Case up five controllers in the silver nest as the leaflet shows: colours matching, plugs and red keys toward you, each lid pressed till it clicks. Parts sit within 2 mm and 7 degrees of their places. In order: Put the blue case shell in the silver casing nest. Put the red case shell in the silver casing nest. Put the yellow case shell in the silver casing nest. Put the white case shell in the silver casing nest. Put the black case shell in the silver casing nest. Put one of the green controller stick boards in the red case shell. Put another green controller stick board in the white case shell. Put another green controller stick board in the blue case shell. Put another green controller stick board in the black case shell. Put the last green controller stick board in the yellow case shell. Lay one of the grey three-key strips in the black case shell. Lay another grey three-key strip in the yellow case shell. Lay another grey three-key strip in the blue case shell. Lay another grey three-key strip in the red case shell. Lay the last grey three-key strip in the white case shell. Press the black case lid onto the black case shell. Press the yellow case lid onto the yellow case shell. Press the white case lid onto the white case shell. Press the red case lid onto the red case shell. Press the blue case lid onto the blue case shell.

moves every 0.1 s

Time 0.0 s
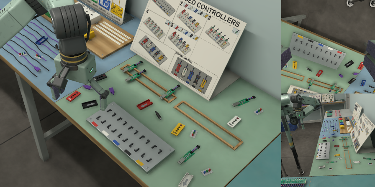C544 R464683430500600500408500539120e429650508

R500500500500500500460
R499501502500500500460
R498502506500500500460
R493506517500500500460
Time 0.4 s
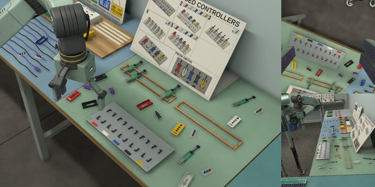C544 R463684431500600500408500539106e428650509

R487512532500501500460
R482517546500501500460
R478520554500501500460
R476521559500502501460
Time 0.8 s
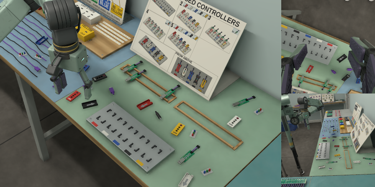C544 R456690448501600500408501540074e418657526

R476521560500502501462e449516546
R476522561e438507541
R475522560501501501500e433506536
R475522560501502501500e434510529
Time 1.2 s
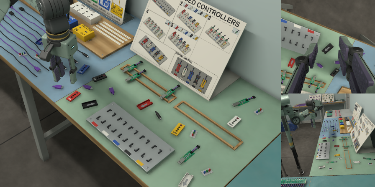C544 R446699474501600499409501542038e394663544

R476521560e432510523
R475521560500501501500e428506515
R475522560500501500500e428507509
R476522560501502500500e433505502
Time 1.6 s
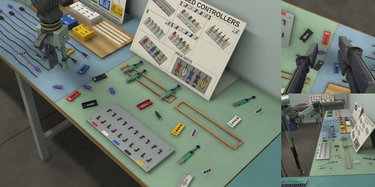C544 R434710502501600499411501545036e364667551

R476522560e440511499
R475522560501501501500e444507494
R475522561501501500500e449508491
R476521560501501500500e457515492
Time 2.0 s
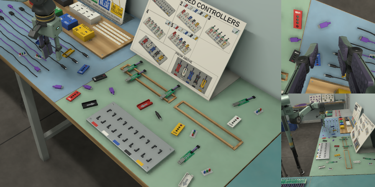C544 R424719528500600499411501546036e339671549

R476521560501502500500e465521493
R476522561
R476521560501501500500
R477521559501501501500
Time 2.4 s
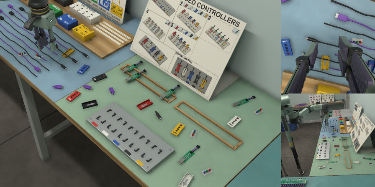C544 R413729553501600499413501549036e325680546

R476522561501501501500
R477522560501501500500
R477522560501501500500
R478520556501501500500
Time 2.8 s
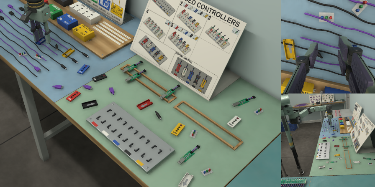C544 R403738579500600499413501550036e320687545

R481518550501501500500
R487513536
R493507521
R498503510
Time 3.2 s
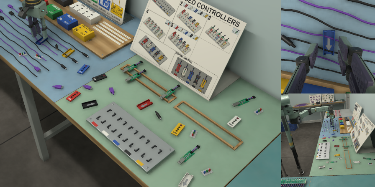C544 R398743592500600499414501551036e321690545

R501501503501501500500
hold
hold
hold
R500501499
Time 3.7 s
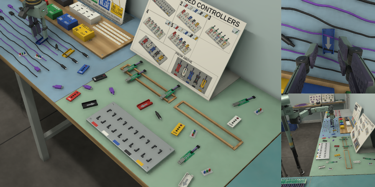C544 R398743592500600500414500552036e321690545

R499504499
R499509499
R499513499
R500511499
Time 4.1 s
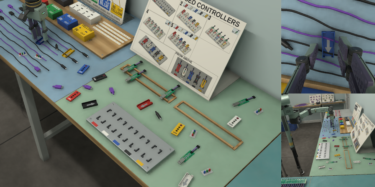C544 R398746592500600500414500552036e320691545

R500506500500500501483
R500503500
R500501500500500500500
hold
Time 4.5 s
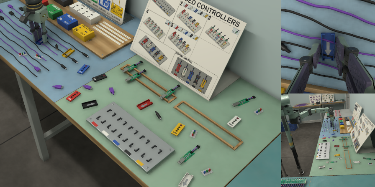C544 R398748592499600500414500552028e321692545

hold
hold
R500499500500500500494
R500493500
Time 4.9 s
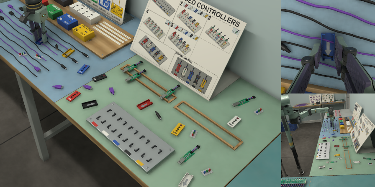C544 R398748592500600500414500552023e321692545

R501486499
R503477496500498500500
R507472491500494500500
R516480478500486500500
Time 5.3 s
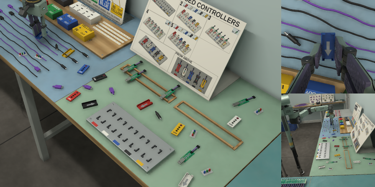C544 R400738589500600500411500546023e321687545

R526491464500478500500
R535499452500471500500
R539500445500466500500
R542500441499463500500
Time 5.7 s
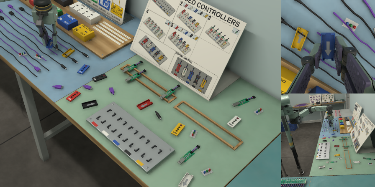C544 R414737568499600501400499504023e326684547

R542500441499463499500e529497511
R542501442499464499500e533494511
R542501441499463499500e539492511
R542500442499463500500
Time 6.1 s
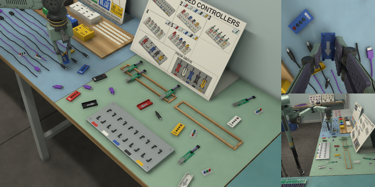C544 R432737543500600501412500452023e340681551

R543500441499463500500
R542500442500463500500
R541500443500464499500
R542500442500464499500
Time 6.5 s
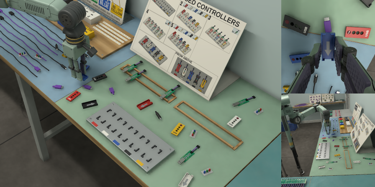C544 R447737522499600501443500418023e363675553

R542500441499463499500
R542499442499463499500
R542500442500463499500
R542500443500464499500
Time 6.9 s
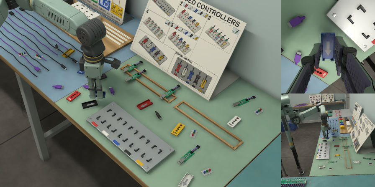C544 R467737494499600500499500400023e391669547

R543500441500463499500
R542500443500464499500
R541503443500464499500
R537506449500468499500
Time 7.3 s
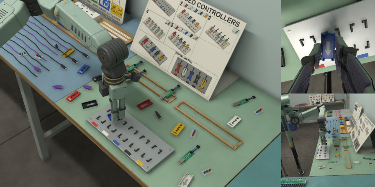C544 R484738469499600501549501413023e416666532

R533507456500472499500
R522506471499481499500
R512505485499490499500
R505502496500496499500
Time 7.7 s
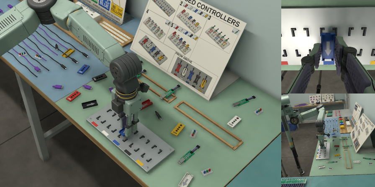C544 R492741459499600500568500427023e428667521

hold
hold
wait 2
R500502500
R500503500499500500500
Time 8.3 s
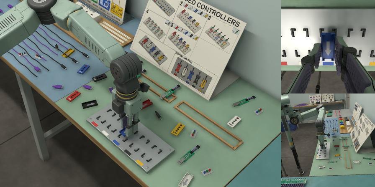C544 R492741459500600500568501427023e428667521

R499506500
R499508500
R500508500
R500506499
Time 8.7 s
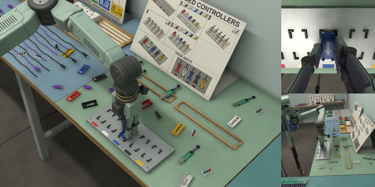C544 R492743459499600500568500427023e428668521

R500503499
R500502500500500500510
R500501500500500500507
hold
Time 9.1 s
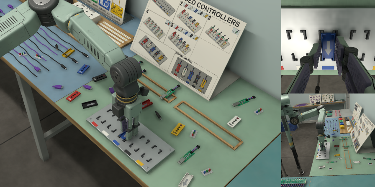C544 R492745459499600500568500427029e429669521

hold
hold
hold
R500496500
R500491501
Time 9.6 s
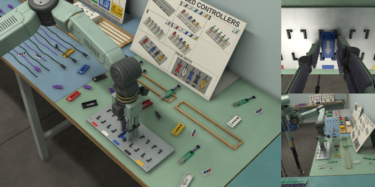C544 R492744459500600500568500427030e429669521

R502484504
R504481510500501500506
R510486524500503500500
R515494539500504500500
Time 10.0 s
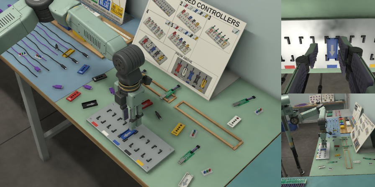C544 R495737466500600500566500425036e426666523

R520502551500505500500
R523505559501506500500
R522509555501506500500
R518513546500505499500
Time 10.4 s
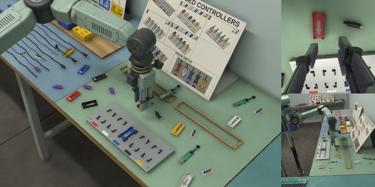C544 R504740488499600500560500420036e423670527

R512512531500504499500
R506507517
R503502505
hold
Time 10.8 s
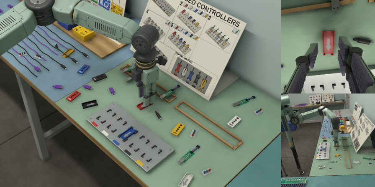C544 R506743495500600499558500418036e423673529

R500501500501500500500
R500500500
hold
R500502499
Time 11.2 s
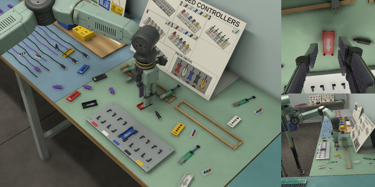C544 R507743495500600500558500418036e423673529

R499505499
R499510499
R499513500
R500511500
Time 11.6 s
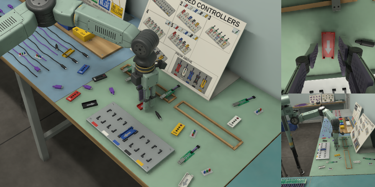C544 R506747495500600500558500418036e423675529

R500507500500500500483
hold
R500501500
hold
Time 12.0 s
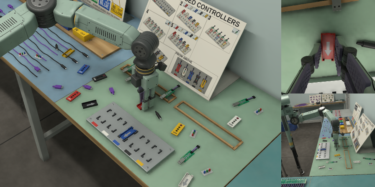C544 R506748495500600500558500418024e423676529

R500500500
hold
R500499500500500500494
R500493500
R500486500
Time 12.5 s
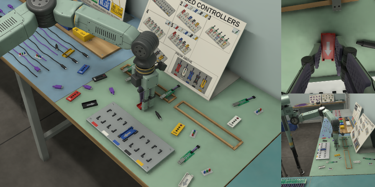C544 R506748495500600500558500418023e423675529

R496477498
R491473496500499500500e492488503
R478480490500497500500
R465492482500496501500
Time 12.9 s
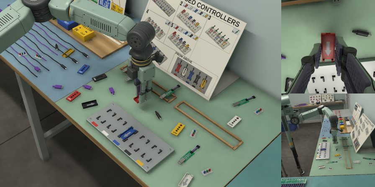C544 R502738493500600500559500420023e420670531

R454499477500495501500
R447503474499494501500
R449506476499493500500
R457508479499494501500
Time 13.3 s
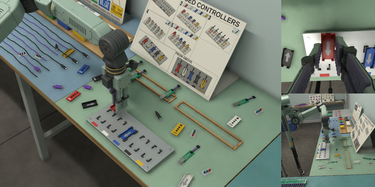C544 R481739483501600501566500425023e409665536

R472507486
R485505492500498501500
hold
R498501499
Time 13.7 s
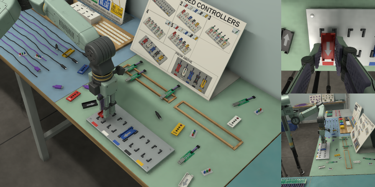C544 R473741479500600501569500427023e407664538

R500501500
hold
hold
hold
R500501500
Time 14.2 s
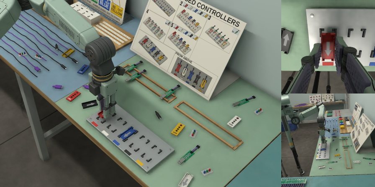C544 R473741479500600500569500427023e407664538

R500503500
R499506500
R499507500
R500506500499500500500
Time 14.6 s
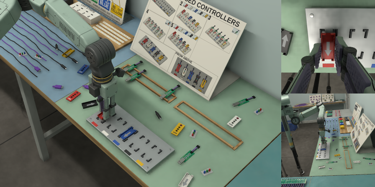C544 R473743479500600501569500427023e407665538

R501505499
R500504500
R500502500500500500510
R500501500500500500507
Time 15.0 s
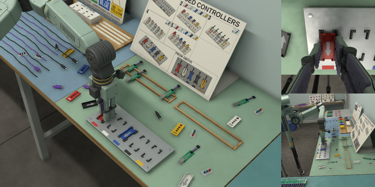C544 R473745479500600500569500427024e407666538

hold
hold
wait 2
R500496500
R500490501
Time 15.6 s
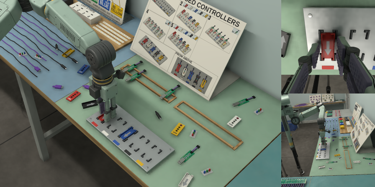C544 R473744478500600500569500427030e407666538

R498484504
R495481510500500500506
R488487525500498500500
R481494540500497501500
